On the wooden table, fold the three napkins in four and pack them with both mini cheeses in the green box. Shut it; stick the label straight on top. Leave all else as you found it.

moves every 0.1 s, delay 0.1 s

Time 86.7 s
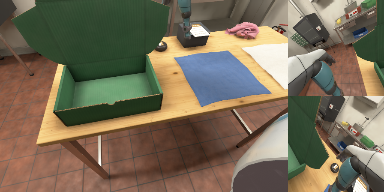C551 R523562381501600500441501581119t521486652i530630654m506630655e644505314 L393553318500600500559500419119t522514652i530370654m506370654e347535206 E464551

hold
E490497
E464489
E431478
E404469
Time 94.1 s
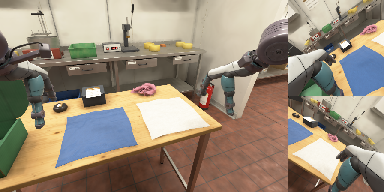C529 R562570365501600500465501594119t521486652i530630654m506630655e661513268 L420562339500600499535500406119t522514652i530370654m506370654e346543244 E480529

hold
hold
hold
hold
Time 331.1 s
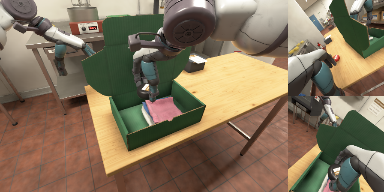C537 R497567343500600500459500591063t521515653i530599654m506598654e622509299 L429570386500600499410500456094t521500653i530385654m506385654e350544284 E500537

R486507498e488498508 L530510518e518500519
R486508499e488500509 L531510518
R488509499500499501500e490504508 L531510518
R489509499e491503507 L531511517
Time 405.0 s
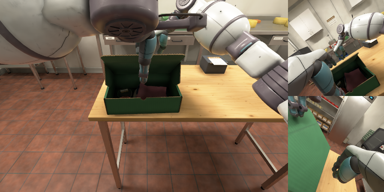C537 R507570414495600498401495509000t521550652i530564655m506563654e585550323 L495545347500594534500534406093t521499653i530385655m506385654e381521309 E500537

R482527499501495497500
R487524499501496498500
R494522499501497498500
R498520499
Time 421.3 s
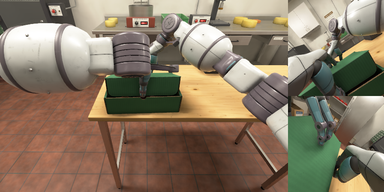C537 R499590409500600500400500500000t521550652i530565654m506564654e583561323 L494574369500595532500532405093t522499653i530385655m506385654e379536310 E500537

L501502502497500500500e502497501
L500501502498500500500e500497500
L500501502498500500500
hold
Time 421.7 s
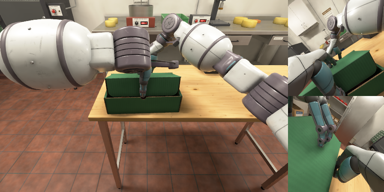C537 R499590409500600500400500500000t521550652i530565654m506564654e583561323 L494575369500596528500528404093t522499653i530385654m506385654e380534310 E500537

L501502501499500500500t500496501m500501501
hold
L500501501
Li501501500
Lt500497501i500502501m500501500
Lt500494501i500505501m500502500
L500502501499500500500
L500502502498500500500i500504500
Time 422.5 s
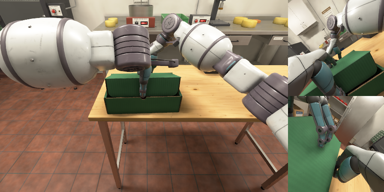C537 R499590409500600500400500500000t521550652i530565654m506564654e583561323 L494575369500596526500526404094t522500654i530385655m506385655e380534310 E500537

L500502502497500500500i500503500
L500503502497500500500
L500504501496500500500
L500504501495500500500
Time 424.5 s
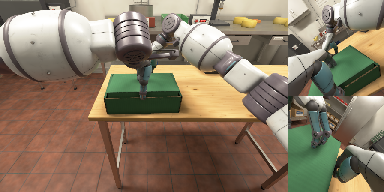C537 R499590409500600500400500500000t521550652i530565654m506564654e583561323 L494577365500600508500508400091t521496653i530387654m506383654e381535311 E500537

Lt500501500m500505501
hold
Lm500506500
L500503499
L500504499m500506500
L500505499498500500500m500507500
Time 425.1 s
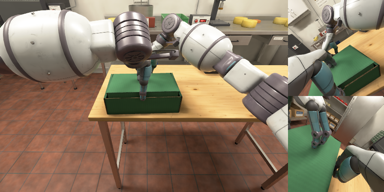C537 R499590409500600500400500500000t521550652i530565654m506564654e583561323 L494578365500600508500508400094t521499653i530385655m506383654e381535311 E500537

L500505499e500499500
L500506499m500506501e500499500
L500506498498500500500
L500505498
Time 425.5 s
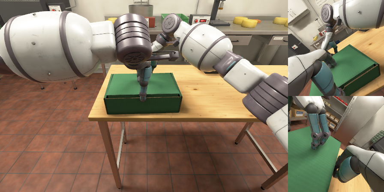C537 R499590409500600500400500500000t521550652i530565654m506564654e583561323 L494579365500600508500508400093t521499653i530385655m506386654e381535311 E500537

L500505499
L500505499
L500505499498500500500m501503500
L500505499
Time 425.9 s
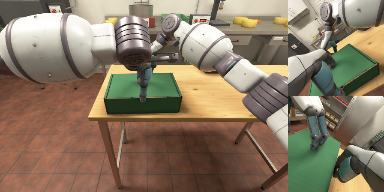C537 R499590409500600500400500500000t521550652i530565654m506564654e583561323 L494580364500600507500507400093t521499653i530385655m506387655e381535311 E500537

hold
L500503499m500502500
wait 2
R501495501t501500500i500500501m500502500 L500501499m500501500
R501489502501501501500t501492501i500509501m499510501 L500499499
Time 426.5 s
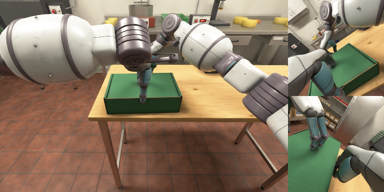C537 R499590409500600500400500500000t521550652i530565654m506564654e583561323 L494580364500600506500506400093t521499653i530385655m506386654e381535311 E500537

R501484502t500483501i500512500m500514500 L499496500
R503481502501502501500t500482501i500519500m500514500 L499493500
R504477503501502501500t500487500i500514499m500514500 L499490500m500499500
R505475503502502501500i500509500 L499489500m500498500
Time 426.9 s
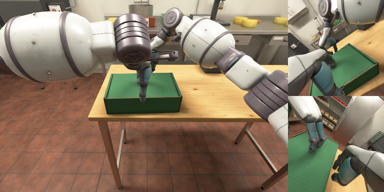C537 R499584410499600501400499502020t521536654i530577655m506576654e584558323 L494579364500600505500505400092t521499653i530385655m506387654e381535311 E500537

R506476503502503502500e507488499 L498488500
R509478503502504503500 L498489501500501500500
R513482503504507504500 L498489501500502500500
R517487502505509505500 L497490501500504500500
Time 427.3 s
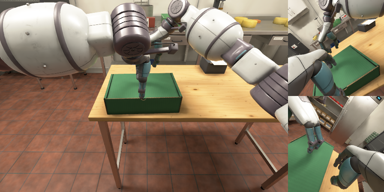C537 R502574411496600504400496506035t521530653i530586655m506586654e587554322 L493574364500600505500505400093t521499653i530385655m506385654e380533310 E500537

R523489502506511507500 L496490501500505500500
R528489502507512508500 L496490501500505500500
R534491501508513508500e543512477 L496490501500504500500e493494495
R537492500508513508500e543511475 L495491501500504500500e492493494
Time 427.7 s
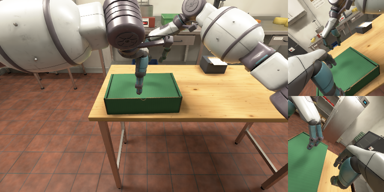C537 R511569413489598514403486521035t521530653i530586655m506586654e600558317 L492570365500600505493505400093t521499653i530385655m506385654e378532309 E500537

R539493500507513508500e540512474 L494491501500504500500
R539495500507513508500e537513473 L494492501500504500500
R539497500507512507500e536513471 L494493501500504500500
R539498500508512507500e534512470 L495495501500503500500
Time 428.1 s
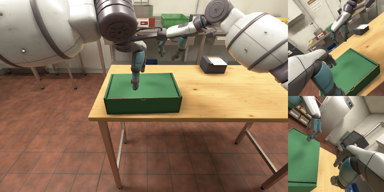C537 R527565414482594528411472537035t521530653i530586655m506586654e618563305 L490566365501600505487505401093t521499653i530385655m506385654e374529306 E500537

R537499499508513508500 L496496501500503500500
R535500499507513508500 L497497501
R533502498507512507500
R532503499508512507500
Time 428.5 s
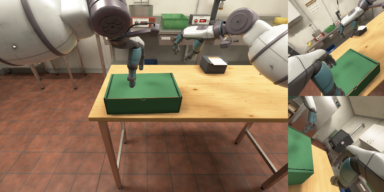C537 R544564414478587543425456550035t521530653i530586655m506586654e634569289 L488564365501600506483506402093t521499653i530385655m506385654e372529305 E500537

R531504499508513507500
R531504499507513508500
R531505498507513508500e520507471
R531506498508513507500
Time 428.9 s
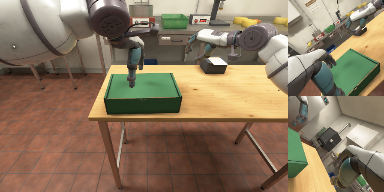C537 R558565414478580557441443558035t521530653i530586655m506586654e643573277 L488564365501600505483506402093t521499653i530385655m506385654e372529305 E500537

R530506498508513507500
R530507499507513507500
R530508499507513507500 L500500500
R529509499508513507500
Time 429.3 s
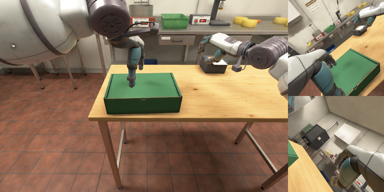C537 R570567414482572567457433560035t521530653i530586655m506586654e647578268 L488564365501600505483506402093t521499653i530385655m506385654e372529305 E500537

R529509500508513507500
R529510500507513507500
R529511501507512506500
R528513502506511506500
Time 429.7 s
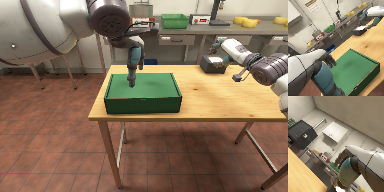C537 R584570413488561578478421558035t521530653i530586655m506586654e642598259 L488564365501600505483506402093t521499653i530385655m506385654e372529304 E500537

R526515506505510505500
R523518510504509504500
R520519513504508503500
R517519513503507503500
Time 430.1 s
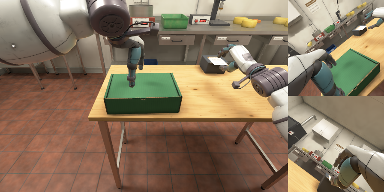C537 R593574416494555583490417554035t521530653i530586655m506586654e635610257 L488564365501600505483506402093t521499653i530385655m506385654e372529305 E500537

R514517512502505502500
R512514510502504502500
R510511508502504502500
R507509506502504501500
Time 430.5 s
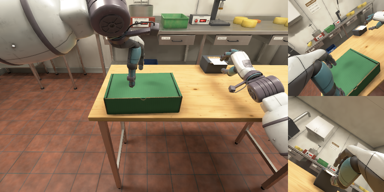C537 R600581421498551586497414551035t521530653i530586655m506586654e627618258 L488564365501600505483506402093t521499653i530385655m506385654e372529304 E500537

R503504503501502500500
hold
R501500500
hold
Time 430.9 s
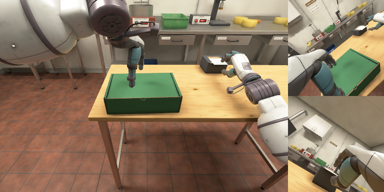C537 R602583422500550587500413550035t521530653i530586655m506586654e623622259 L488564365501600505483506402093t521499653i530385655m506385654e372529304 E500537

hold
R500499500e509491498
Re518483497
Re522480497
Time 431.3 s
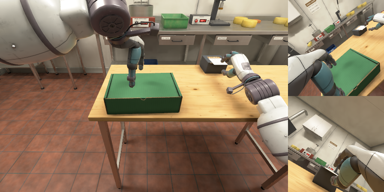C537 R602584422500550586500414550035t521530653i530586655m506586654e624621258 L488564365501600505483505402093t521499653i530385655m506385654e372529304 E500537

Re522480497
Re521478498
Re520477498
Re519476499
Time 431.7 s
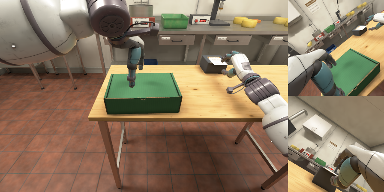C537 R602583422500550587500413550035t521530653i530586655m506586654e633612257 L488564365501600505483506402093t521499653i530385655m506385654e372529304 E500537

Re519475499
R500500500e518474500
Re517474500
Re516473501
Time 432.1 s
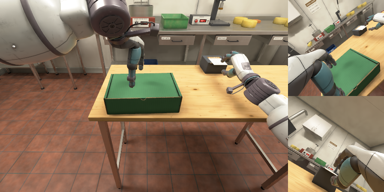C537 R602583422500550587500413550035t521530653i530586655m506586654e641602257 L488564365501600505483506402093t521499653i530385655m506385654e372529305 E500537

R500500500e516471502
R499499500e515470502
Re514470503
Re512470503
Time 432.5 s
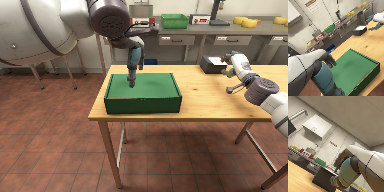C537 R602583422500550587500413550035t521530653i530586655m506586654e648588258 L488564365501600505483506402093t521499653i530385655m506385654e372529305 E500537

R500500500e511470503
Re510470504
Re508472504
Re505479504
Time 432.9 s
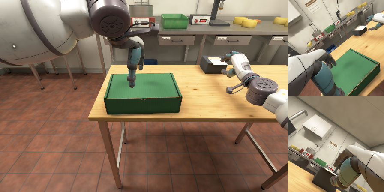C537 R602583422500550587500413550035t521530653i530586655m506586654e652578259 L488564365501600505483505402093t521499653i530385655m506385654e372529305 E500537

hold
hold
hold
hold
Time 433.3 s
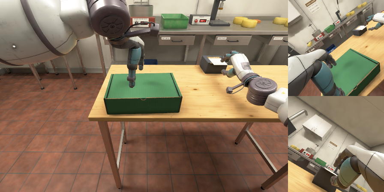C537 R602584422500550586500414550035t521530653i530586655m506586654e653573260 L488564365501600505483506402093t521499653i530385655m506385654e372529305 E500537

R500501502
R500502505
R501503508
R501504511
R500504512
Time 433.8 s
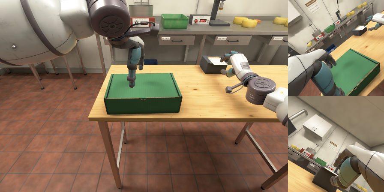C537 R602584424500550586500414550035t521530653i530586655m506586654e652574261 L488564365501600505483506402093t521499653i530385655m506385654e372529305 E500537

R500503512
R501502512
R500501513e494502510
R500501513e494501510
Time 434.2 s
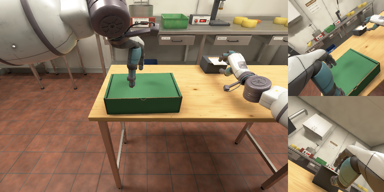C537 R603586429500550586500414550035t521530653i530586655m506586654e649577265 L488564365501600505483506402093t521499653i530385655m506385654e372529305 E500537

R500501512e494502509
R500501509e495502507
R500500506e496501506
R501500503
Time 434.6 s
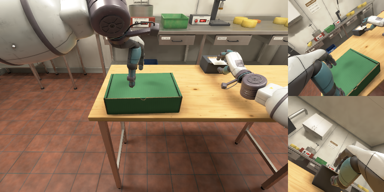C537 R602586434500550586500414550035t521530653i530586655m506586654e647577269 L488564365501600505483506402093t521499653i530385655m506385654e372529304 E500537

R500500501
hold
hold
Rt500505500i500495500m500497500
Rt500506500i500494500m500495500
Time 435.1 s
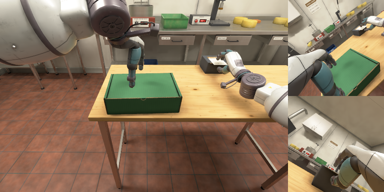C537 R602586435500550586500414550035t521530653i530586655m506586654e646577270 L488564365501600505483506402093t521499653i530385655m506385654e372529305 E500537

Rt500506500i500494500
Rt500505500i500494500m500495500
Rt500504500i500494500m500495500
Rt500504500i500493499m500495500
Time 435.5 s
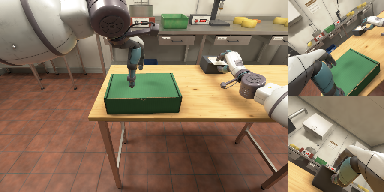C537 R602586435500550586500414550021t521537653i530578655m506580654e646577270 L488564365501600505483506402093t521499653i530385655m506385654e372529305 E500537

Rt500504500i500493499m500495500
Rt500504500i500494500m500495500
Rt500504500m500495500
Rt500504500i500495500m500495500
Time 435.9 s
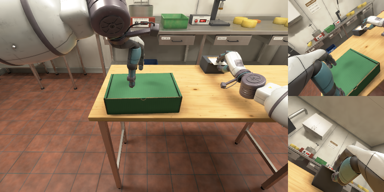C537 R602586435500550586500414550010t522542653i530570654m506574654e646577270 L488564365501600505483506402093t521499653i530385655m506385654e372529305 E500537

Rt500505500i500495500m500495500
Rt500505500i500497500m500495500
Rt500506500i500499499m500495500
Rt500502499i500496499m500499500
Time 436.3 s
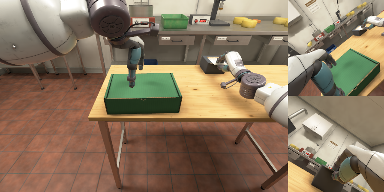C537 R602586435500550587500413550003t522545654i530568656m506568655e646577270 L488564365501600505483506402093t521499653i530385655m506385654e372529305 E500537

Rt500506498i499493498m500499499
Rt501510496i499490497m500497498
Rt501513496i499490496m500497498
hold
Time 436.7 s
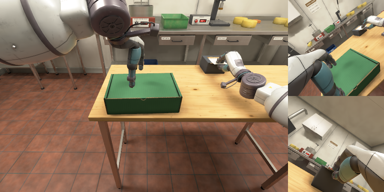C537 R602586435500550587500413550000t521547653i530566655m505568654e646577270 L488564365501600505483506402093t521499653i530385655m506385654e372529305 E500537

Rm501497498
hold
Rt501510497
hold
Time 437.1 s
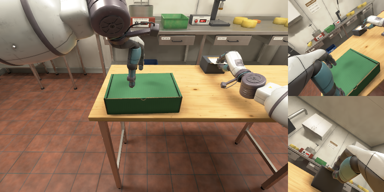C537 R602586435500550587500413550000t521548653i530566655m506567654e646577270 L488564365501600505483506402093t521499653i530385655m506385654e372529305 E500537

hold
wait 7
R500501501
R500500501
R500498501
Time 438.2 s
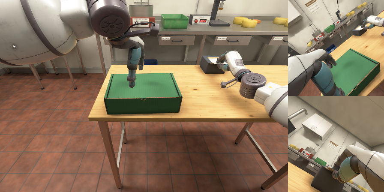C537 R602585435500550587500413550000t521549653i530566655m506567654e646577270 L488564365501600505483506402093t521499653i530385655m506385654e372529305 E500537

R500496502
R501494502
R501493502
R500491502
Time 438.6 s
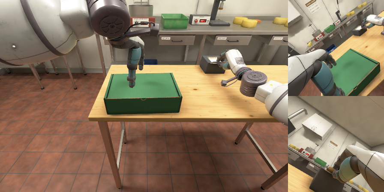C537 R602583436500550586500413550000t521549653i530566655m506567653e646576270 L488564365501600505483506402093t521499653i530385655m506385654e372529305 E500537

R500490502
R500489503
R500490504
R500491504
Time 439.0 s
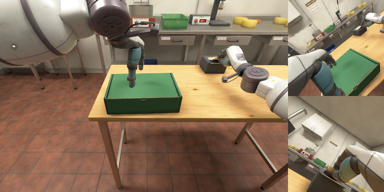C537 R602579437500550587500413550000t521549653i530565655m506567654e646574271 L488564365501600505483506402093t521499653i530385655m506385654e372529305 E500537

R500491503
R500490503
R500490503
R499490503e500492504
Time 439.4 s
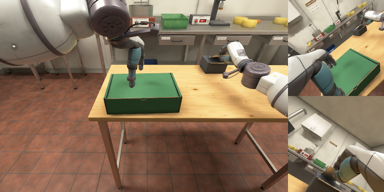C537 R603575439500550586500414550000t521549653i530565655m506567654e646572273 L488564365501600505483506402093t521499653i530385655m506385654e372529305 E500537

R500490503e500491505
R500490503e500493503
R500491502e500494503
R500490501
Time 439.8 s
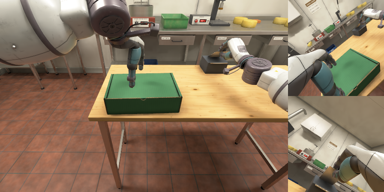C537 R602571440500550586500414550000t521549653i530565655m506567654e646569274 L488564365501600505483506402093t521499653i530385655m506385654e372529305 E500537

R501491500
R500492499
R500494499
R500495499
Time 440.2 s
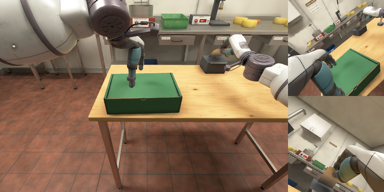C537 R602567440500550586500414550000t521549653i530565655m506567654e647567274 L488564365501600505483506402093t521499653i530385655m506385654e372529305 E500537

R500497500
hold
hold
Rt502508497i500491497
hold
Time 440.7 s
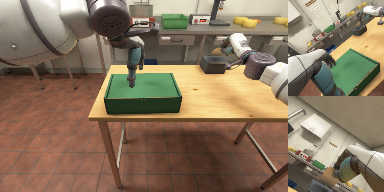C537 R602566440500550586500414550000t521549653i530565655m506567654e647566274 L488564365501600505483506402093t521499653i530385655m506385654e372529305 E500537

R499499499 L499500500t500498500i500502500m500502500
R497498497 L495499501500502500500t500494500i500505500m500505500
R495496495 L490497503500504500500i500505500
R492494493 L483495504500506500500t500495500i500505500m500505500
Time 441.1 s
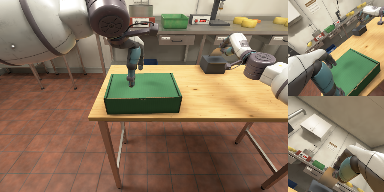C537 R602566439500550586500414550000t521549652i530564655m506567654e647566274 L486564366501600505481505402087t521496653i530388654m506388654e370529303 E500537

R490492492 L478494506499508500500t500495500i500506500m500505500
R486491490 L473494508499510500500t500495500i500506500m500505500
R485490488500499500500 L470494510500511500500t500495500i500505500m500505500e476502479
R482490485 L469494512500512500500t500495500i500505500m500505500
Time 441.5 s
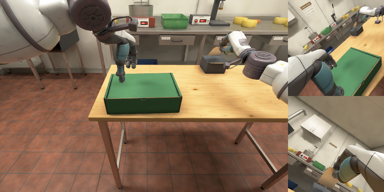C537 R598563436500550587500413550000t521549652i530564655m506567654e648564273 L478562368501600504471504404076t521491653i530395654m506394654e364531298 E500537

R480490483e505491495 L472494512500513500500t500496500i500505500m500505500
R477493482 L478496513499513500500t500496500i500505500m500505500
R474494481 L484497514499513500500t500496500i500505500m500505500
R472496479 L490499515499513500500t500496500i500505500m500505500
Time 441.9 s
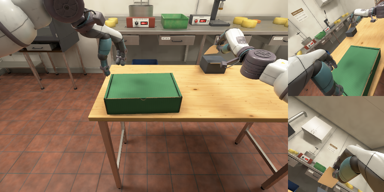C537 R588558428499550587500413550000t521549652i530564655m506567654e650562271 L466559374502600503451504413063t521485653i530401654m506400655e356533291 E500537

R471496478500499500500 L496501515500513500500t500496500i500505500m500505500
R470496478e501497499 L499501515500513501500t500496500i500505500m500505500
R470497478e500497501 L500502515499513501500t500496500i500505500m500505500
R470497477e499499502 L500503516499513501500t500496500i500505500m500505500
